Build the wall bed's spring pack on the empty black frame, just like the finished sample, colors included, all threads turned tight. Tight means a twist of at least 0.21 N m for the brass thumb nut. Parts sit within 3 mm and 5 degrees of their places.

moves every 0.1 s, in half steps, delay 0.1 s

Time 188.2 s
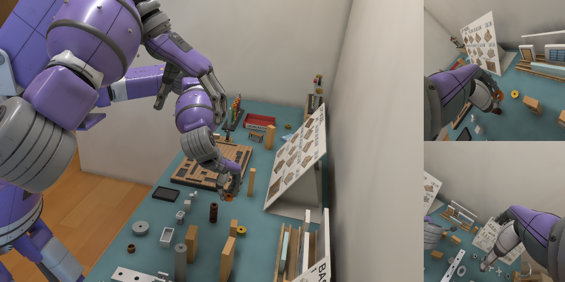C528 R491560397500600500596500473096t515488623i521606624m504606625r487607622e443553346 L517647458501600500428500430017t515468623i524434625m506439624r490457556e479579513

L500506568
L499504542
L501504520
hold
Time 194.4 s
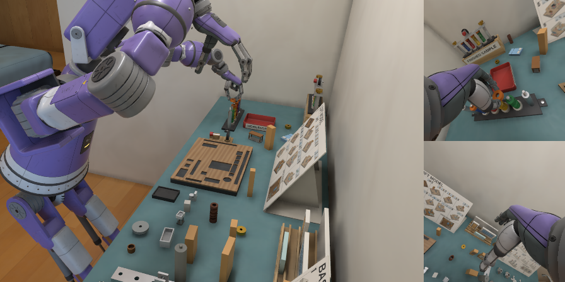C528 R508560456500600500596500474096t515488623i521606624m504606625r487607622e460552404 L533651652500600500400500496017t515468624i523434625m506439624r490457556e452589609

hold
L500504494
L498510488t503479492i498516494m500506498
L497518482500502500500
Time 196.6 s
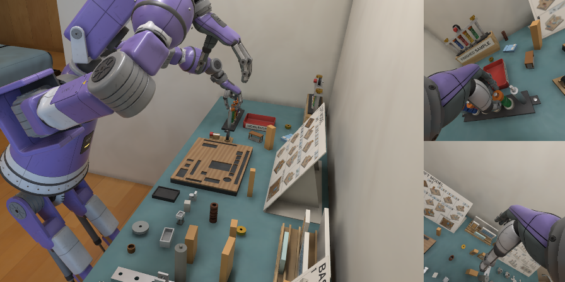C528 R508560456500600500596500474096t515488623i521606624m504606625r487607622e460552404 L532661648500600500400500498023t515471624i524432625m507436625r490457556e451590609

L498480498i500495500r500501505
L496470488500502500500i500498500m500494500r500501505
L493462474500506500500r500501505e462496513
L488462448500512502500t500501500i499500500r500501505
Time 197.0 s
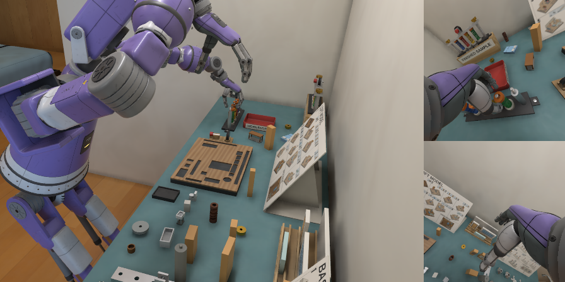C528 R508560456500600500596500474096t515488623i521606624m504606625r487607622e460552404 L531655645500600500400500499037t515479624i524427625m507427625r490458561e446590611

L482468425500516500500i500499500r500501504
L475480399500522500500r500501503
L470490381500526500500
L470496373498528500500
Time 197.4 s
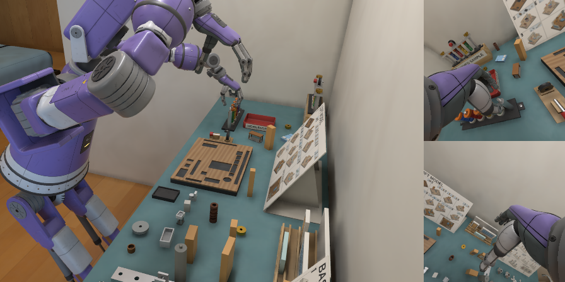C528 R508560456500600500596500474096t515488623i521606624m504606625r487607622e460552404 L528651629500600501401500511037t515479624i524426625m507427625r490460566e433590613

L470498369498530500500
L470498369498530502500e472502501
L470498369498528502500
L470498369496528502500
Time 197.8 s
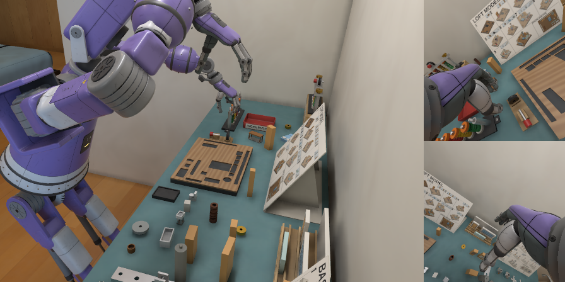C528 R508560456500600500596500474096t515488623i521606624m504606625r487607622e460553404 L522650603500600501405500531038t515479624i524426625m507427625r490460566e426590613

L468500369496530500500
L468500371498530500500e510500500
L468500371498530502500e520502499
L470498369498528502500e532500499
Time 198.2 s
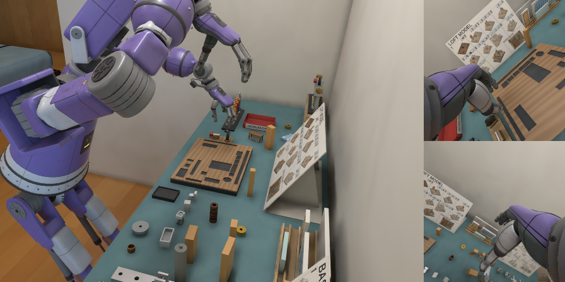C528 R508560456500600500596500474096t515488623i521606624m504606625r487607622e460552404 L515649575501600501413500550038t515479624i524426625m507427625r490460566e427589613

L468500371498528502500e544496497
L468498369498530500500e554498496
L470496373498530500500e566498492
L470496371500528500500
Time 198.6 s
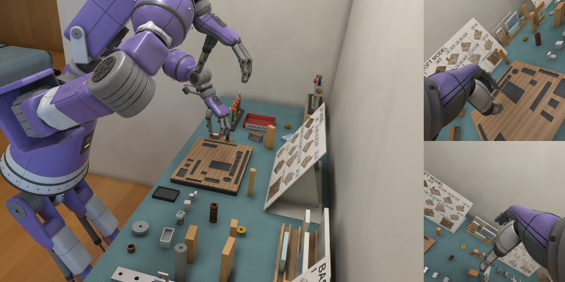C528 R508560456500600500596500474096t515488623i521606624m504606625r487607622e460553404 L509649548500600500425500567038t515479624i524426625m507427625r490460566e438589612

L468498371500528500500
L468498371498528500500
L470498371498530500500
L470498375500528500500e616490442
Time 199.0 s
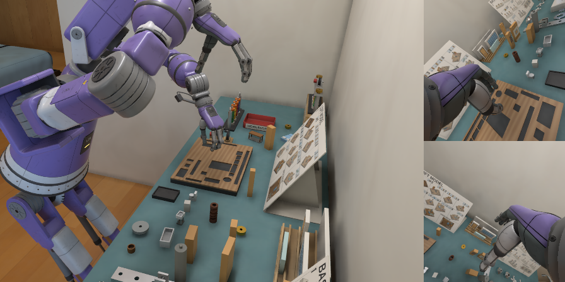C528 R508560456500600500596500474096t515488623i521606624m504606625r487607622e460552404 L502648518500600500443500582038t515479624i524426625m507427625r490460566e460588606

L468498373500528500500e620490424
L470496371498528500500
L470498375498528502500
L470496373498528500500
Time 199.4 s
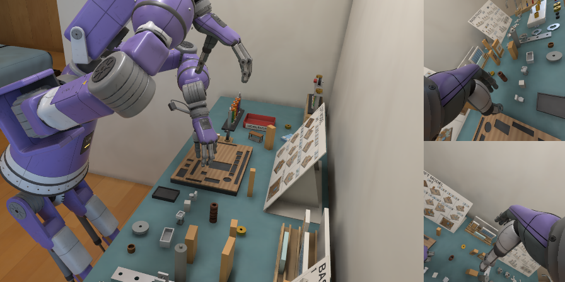C528 R508560456500600500596500474096t515488623i521606624m504606625r487607622e460553404 L497648494500600500458500591038t515479624i524426625m507427625r490460566e484587587

L468498373500528500500e584500379
L470498373500528500500e570496372
L470496371498528500500e556494368
L468496371498530500500e544496369
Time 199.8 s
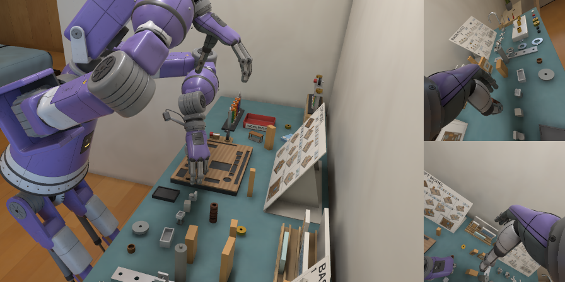C528 R508560456500600500596500474096t515488623i521606624m504606625r487607622e460552404 L490647464500600501480499598038t515479624i524426625m507427625r490460566e500586560

L470496373498528498500e530500369
L470496371498528498500e516500367
L470496371498528500500e504500372
L470498373498528500500e492504372
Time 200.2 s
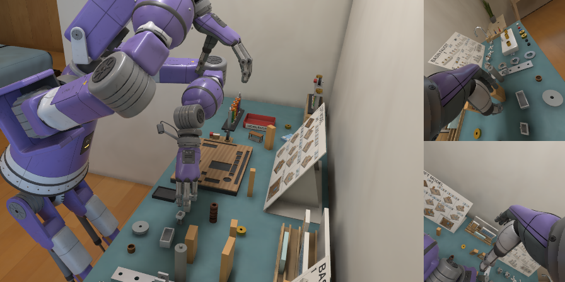C528 R508559456500600500596500474096t515488623i521606624m504606625r487607622e460552404 L485647440500600501498499600038t515479624i524426625m507427625r490460566e504586532

L470498375498528500500e482510377
L472500381498526500500e472516385
L474510387498526500500e465538391
L481526411498520498500e463562417
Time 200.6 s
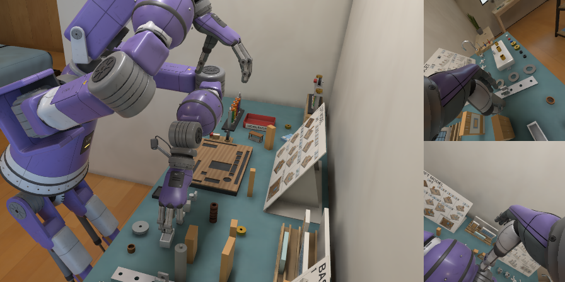C528 R508560456500600500596500474096t515488623i521606624m504606625r487607622e460552404 L478647414499600501518499598038t515479624i524426625m507427625r490460566e499590507

L488542436498514498500e464574441
L495552464498508498500e473560467
L497556484
L502544496
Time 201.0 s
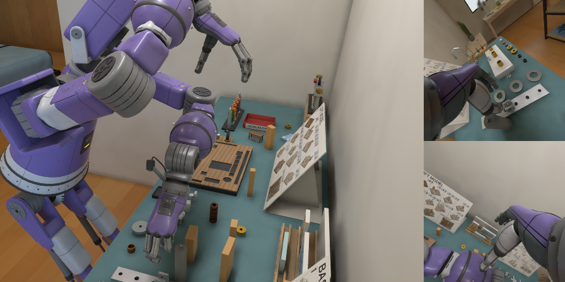C528 R508560456500600500596500474096t515488623i521606624m504606625r487607622e460552404 L476656402500600501528499596038t515479624i524426625m507427625r490460566e493602498

L502530500
L502516502
hold
hold
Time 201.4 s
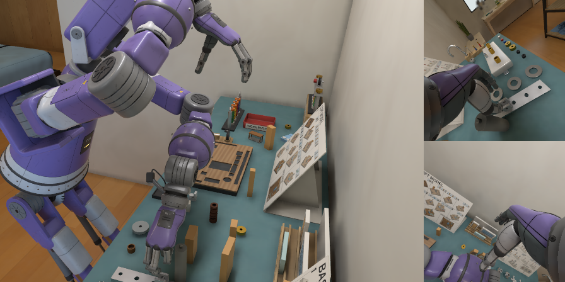C528 R508560456500600500596500474096t515488623i521606624m504606625r487607622e460552404 L476661402500600500527500596038t515479624i524426625m507427625r490460566e492605498

hold
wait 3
L500506500
L500516500e494520500
L502528500e490536500
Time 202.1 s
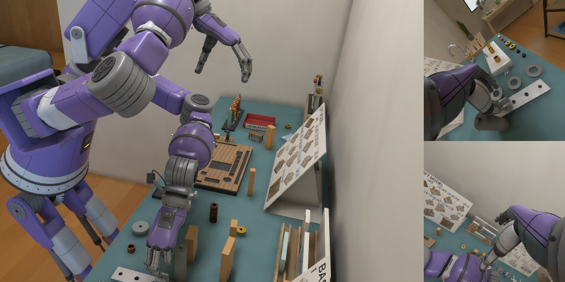C528 R508560456500600500596500474096t515488623i521606624m504606625r487607622e460552404 L476663402500600500527500596038t515479624i524426625m507427625r490460566e492606498

L502538500
L502542500
L500540500
L500536500
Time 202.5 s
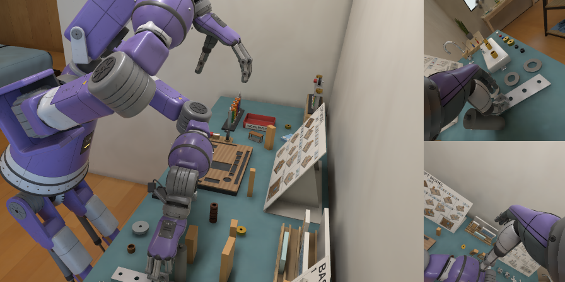C528 R508560456500600500596500474096t515488623i521606624m504606625r487607622e460553404 L476671402500600500527500596038t515479624i524426625m507427625r490460566e490612498

L500532500
L500522500
L500514500
hold
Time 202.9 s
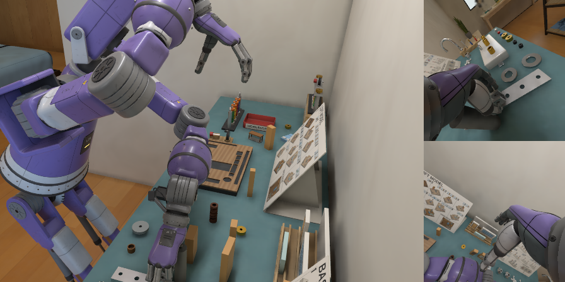C528 R508560456500600500596500474096t515488623i521606624m504606625r487607622e460552404 L476676402500600500527500596038t515479624i524426625m507427625r490460566e489615498

hold
L500500500
hold
Lt500498500i500503500m500502500
L500500500500502502500t500492500i500508500m500507500
Lt500489500i500512500m500511500
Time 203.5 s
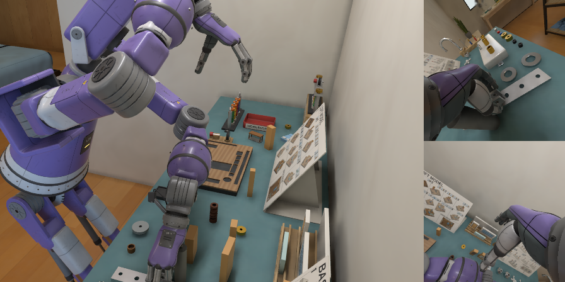C528 R508560456500600500596500474096t515488623i521606624m504606625r487607622e460553404 L476676402500600500528500596029t515475624i524431625m507431625r490460566e488616498

Lt500490500i500512500m500511500
L500500500500498500500t500500499i500501500m500499500
Lt501491497i499503498m499502498r500500498
Lt502480493i498508496m499507496r500500497
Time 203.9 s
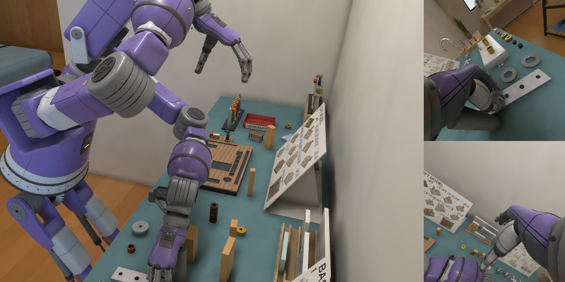C528 R508560456500600500596500474096t515488623i521606624m504606625r487607622e460553404 L476676402500600500527500596023t515472624i524434626m507434625r490460566e488616498

Lt503476492i498511496m499511495
Lt502479492r500500497
Lt503477492i498514496m500512495r500500497
Lm500512496
Lr500500497
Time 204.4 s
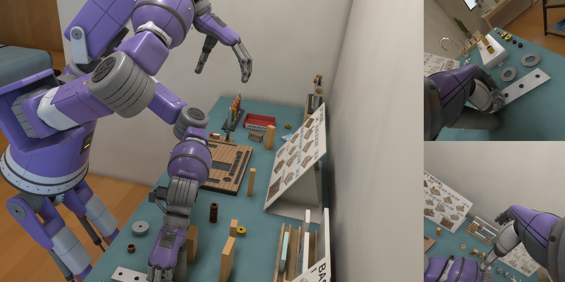C528 R508560456500600500596500474096t515488623i521606624m504606625r487607622e460553404 L476676402500600500527500596020t515470623i524435625m506435624r490460561e488616498

hold
Lr500499497
hold
hold
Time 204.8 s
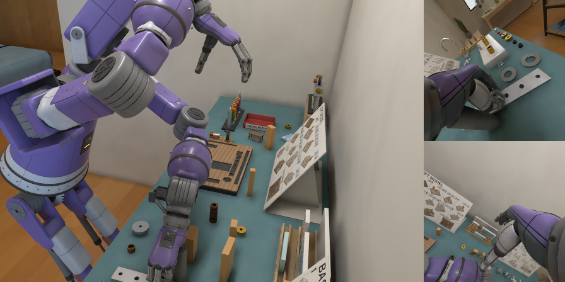C528 R508560456500600500596500474096t515488623i521606624m504606625r487607622e460553404 L476676402500600500527500596020t515470624i523435625m507435625r490459558e488616498

L500498502r500499498
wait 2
Lr500498499
hold
L500496500
L500492498
L500482496
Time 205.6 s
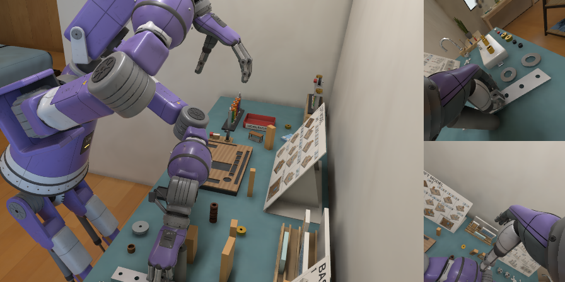C528 R508560456500600500596500474096t515488623i521606624m504606625r487607622e460553404 L476676402500600500527500596020t515470624i523435625m507435625r490456555e488616498

L498466490
L496448486
L494430486
L498420490e512454494
